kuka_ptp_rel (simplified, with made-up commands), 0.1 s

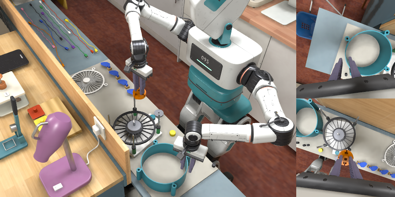R joints 125 34 -112 104 -62 83 -129, 423 -141 226, -1 0 -100, 21 -98 0, 26. L joints 107 53 -111 101 -81 81 -107, 466 279 119, 0 0 -100, 47 -88 0, 26. Torso joints 342. Base. Camera 1010 739 1272, -41 -56 -72, -81 58 1

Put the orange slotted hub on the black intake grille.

R: PTP_REL {A1 -2.08, A2 -3.51, A3 0.09, A4 -4.91, A5 -0.05, A6 -0.44, A7 -0.88}
R: GRIP(17.8)
